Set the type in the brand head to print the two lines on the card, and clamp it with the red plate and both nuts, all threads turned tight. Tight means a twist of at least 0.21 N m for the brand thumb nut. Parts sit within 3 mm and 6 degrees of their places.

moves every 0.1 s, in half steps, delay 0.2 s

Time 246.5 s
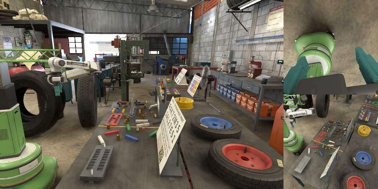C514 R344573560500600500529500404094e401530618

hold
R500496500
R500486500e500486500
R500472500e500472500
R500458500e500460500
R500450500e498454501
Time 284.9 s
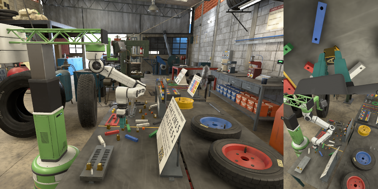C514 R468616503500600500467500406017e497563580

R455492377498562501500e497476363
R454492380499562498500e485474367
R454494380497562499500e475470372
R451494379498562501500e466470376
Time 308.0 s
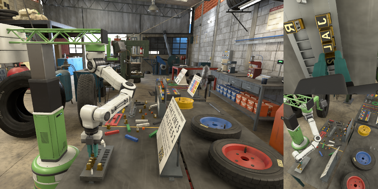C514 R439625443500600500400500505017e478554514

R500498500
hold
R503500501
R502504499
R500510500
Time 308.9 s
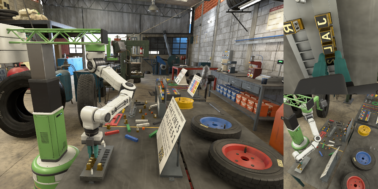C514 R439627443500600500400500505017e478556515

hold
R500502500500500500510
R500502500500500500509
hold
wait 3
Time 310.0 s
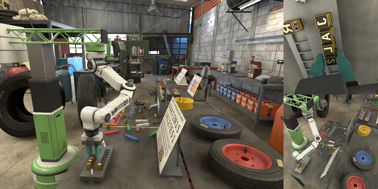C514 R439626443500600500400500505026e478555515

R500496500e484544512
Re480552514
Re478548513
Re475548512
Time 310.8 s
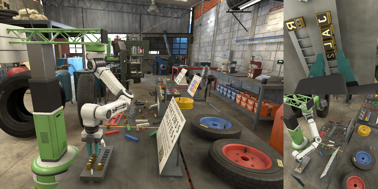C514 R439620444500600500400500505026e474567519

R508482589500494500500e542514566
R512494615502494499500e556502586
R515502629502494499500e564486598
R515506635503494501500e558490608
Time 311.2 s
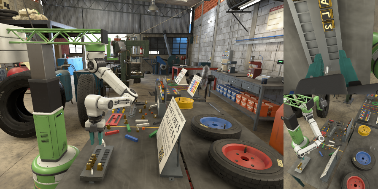C514 R441615462500600499400500501032e483568533

R515506635503494501500e552484610
R518504636503494501500e542486617
R520504635503494501500e529494626
R520506635503492501500e516498637
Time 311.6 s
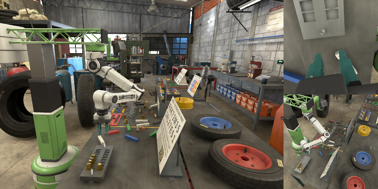C514 R444616490501600499400500497032e494566557

R520506631503492501500e506490640
R522506625503494501500e498480641
R525504624503496501500e489470646
R526504625502494499500e479460656
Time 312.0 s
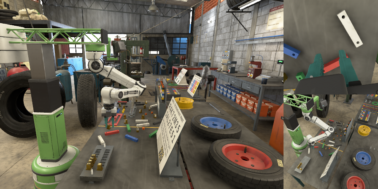C514 R449618518500600499400500492032e495564586

R528504624e465446655
R527504618501496502500e448440653
R525502610501496502500e430444644
R523502605503496501500
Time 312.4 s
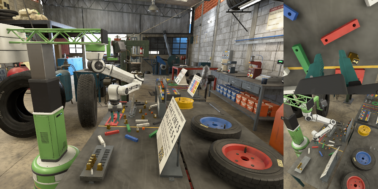C514 R455619544500600499401500488032e488553620

R520502599502496499500
R515502598500496500500
R508502598500496500500e397436593
R503502597e364468590
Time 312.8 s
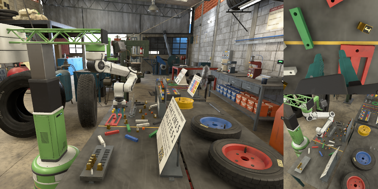C514 R459619566500600500401500485032e471539645

R498502595500496500500e338492578
R494502592e329502560
R491502596502496499500e341484543
R489502604502496499500e367448528
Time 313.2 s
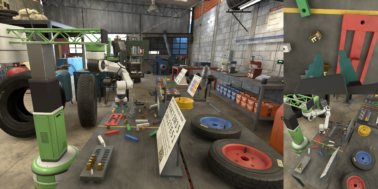C514 R459620586500600499402500483032e438534662

R487504614501496502500e386424518
R487504622501496502500
R490502628500494500500
R491502631500494500500
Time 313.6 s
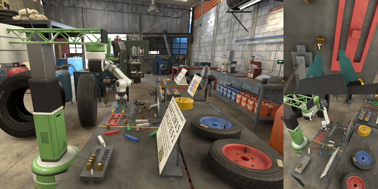C514 R456620610500600500402500480032e412520666

R492504633500494500500
R494506632500494500500
R497504629499494498500
R499504625502494499500e451518491
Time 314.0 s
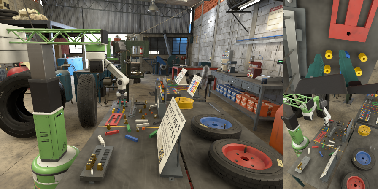C514 R455621639499600500403499475032e397509664

R501508615502494499500e456538493
R501514602500494500500e479534497
R502518577
R502518544
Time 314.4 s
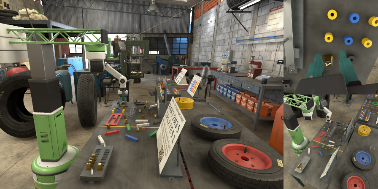C514 R455623664500600500405500470032e389514663

R500516518
hold
hold
hold
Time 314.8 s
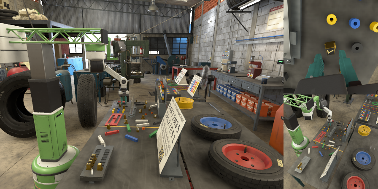C514 R455626670500600500405500470032e390518663

R500516500
R500532500500502500500
R501536497
R501532497502502499468e497528499
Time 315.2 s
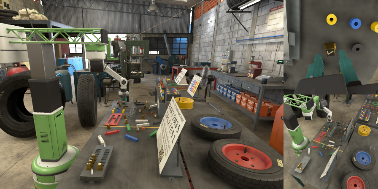C514 R455630670500600500404500471032e390520663

R500522500e499526498
R500512500500500500500
hold
hold
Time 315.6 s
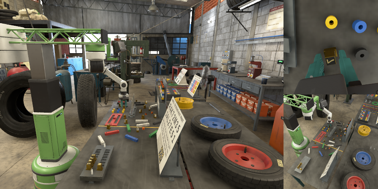C514 R455634670500600500404500471028e390525663

R500500500
hold
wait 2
R500488500
R499472498
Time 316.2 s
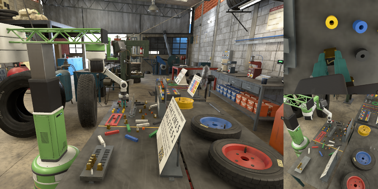C514 R455635670500600500404500471017e390525663

R502452490
R506440477
R514446451500502500500
R520460423500504500500e515464504
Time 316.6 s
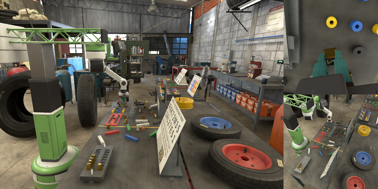C514 R455626667500600500404500471017e389519663

R524474395498506501500e533472508
R527482378498506501500
R527486369500506500500
R526490367500506500500
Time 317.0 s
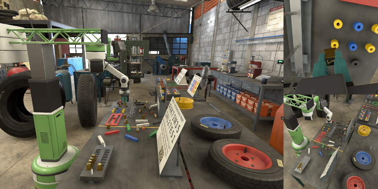C514 R460620647500600500403500475017e395513664

R521490367
R518492369498504501500
R515494368498506501500
R512496367500506500500e604572493
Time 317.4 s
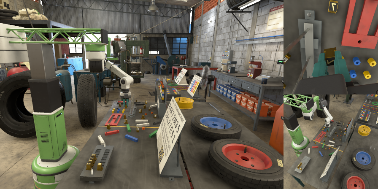C514 R465618618500600500402500478017e411519666

R509496373500506500500
R506496381500506500500
R505494384
R502496381498504501500
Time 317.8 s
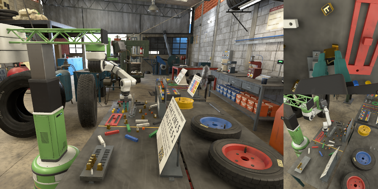C514 R467617591500600500401500483017e435534663

R498496383498506501500
R496496384499506498500
R495496382499506498500
R492494379
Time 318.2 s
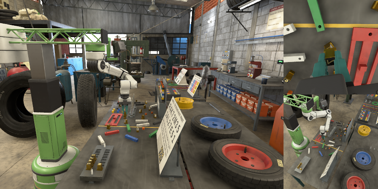C514 R467616566500600500401500487017e461550648

R487494375500504500500
R485496371500506500500
R482496368500506500500
R477496368500506500500e561532343
